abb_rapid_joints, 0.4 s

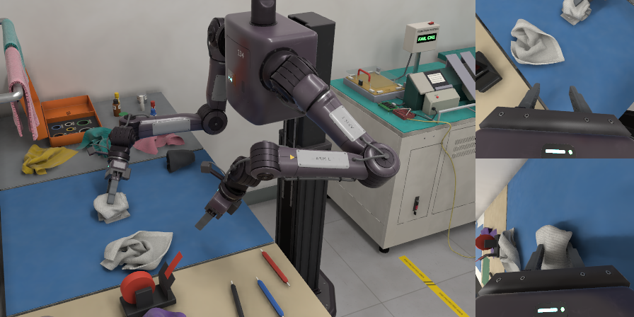R joints 8 -1 5 89 -63 -49 66, 544 -60 811, 43 57 -70, 6 -79 -61, 43. L joints -39 48 29 136 -69 -17 55, 343 249 891, 40 -40 -82, -71 -71 0, 59. Torso joints 733. Base. Camera 734 1333 1744, -36 -79 -50, -91 41 -1
T_ROB_R: MoveAbsJ [8.0,-1.1,4.5,88.6,-62.9,-49.1,65.7], vmax, fine, tool0;
T_ROB_R: g_MoveTo 42.9;
T_ROB_L: MoveAbsJ [-39.0,47.8,29.3,136.1,-68.9,-17.4,55.3], vmax, fine, tool0;
T_ROB_L: g_MoveTo 58.9;
Set_torso [732.7];
Set_base [0.0,0.0,0.0];

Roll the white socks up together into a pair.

T_ROB_R: MoveAbsJ [8.3,-1.2,4.6,87.6,-62.9,-48.1,65.2], vmax, fine, tool0;
T_ROB_R: g_MoveTo 37.0;
T_ROB_L: MoveAbsJ [-39.1,47.8,29.4,136.1,-68.9,-17.4,55.3], vmax, fine, tool0;
Set_base [0.0,-0.1,0.0];
